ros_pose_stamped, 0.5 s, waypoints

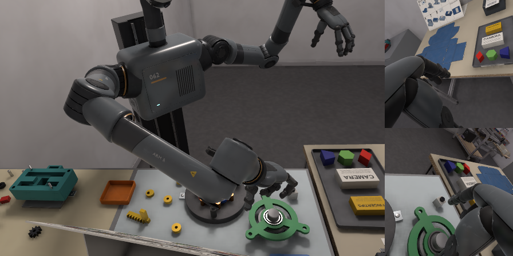R 621 -19 109, 2 0 -100, 1 100 0, 61, tips 17 -10 123, 29 108 123, 6 28 84, -15 72 107. L 372 504 280, 0 0 -100, -100 0 0, 96, tips 17 13 122, 29 -106 123, 6 -107 125, -18 -107 121. Base. Camera 941 -356 663, -73 36 -58, 52 85 -12
right_pose: {position: {x: 0.6212, y: -0.0188, z: 0.1086}, orientation: {x: 0.003, y: 1.000, z: 0.001, w: 0.008}}
right_gripper: {position: 0.0612}
right_thumb: {thumb_x: 0.0169, thumb_y: -0.0096, thumb_z: 0.1229}
right_index: {index_x: 0.0293, index_y: 0.1085, index_z: 0.1225}
right_middle: {middle_x: 0.0056, middle_y: 0.0277, middle_z: 0.0842}
right_ring: {ring_x: -0.0151, ring_y: 0.0718, ring_z: 0.1075}
left_pose: {position: {x: 0.3719, y: 0.5045, z: 0.2805}, orientation: {x: 0.707, y: -0.707, z: 0.000, w: 0.001}}
left_gripper: {position: 0.0960}
left_thumb: {thumb_x: 0.0169, thumb_y: 0.0126, thumb_z: 0.1220}
left_index: {index_x: 0.0291, index_y: -0.1060, index_z: 0.1235}
left_middle: {middle_x: 0.0056, middle_y: -0.1069, middle_z: 0.1246}
left_ring: {ring_x: -0.0180, ring_y: -0.1070, ring_z: 0.1210}
base: {forward: 0.0000, left: 0.0000, turn_left: 0.000}

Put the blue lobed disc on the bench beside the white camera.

right_pose: {position: {x: 0.5109, y: -0.0612, z: 0.1094}, orientation: {x: 0.009, y: 1.000, z: -0.002, w: -0.015}}
right_gripper: {position: 0.0632}
right_thumb: {thumb_x: 0.0168, thumb_y: -0.0098, thumb_z: 0.1234}
right_index: {index_x: 0.0297, index_y: 0.1087, index_z: 0.1224}
right_middle: {middle_x: 0.0056, middle_y: 0.0317, middle_z: 0.0742}
right_ring: {ring_x: -0.0156, ring_y: 0.0820, ring_z: 0.1145}
left_pose: {position: {x: 0.3710, y: 0.5039, z: 0.2812}, orientation: {x: 0.707, y: -0.707, z: 0.000, w: 0.000}}
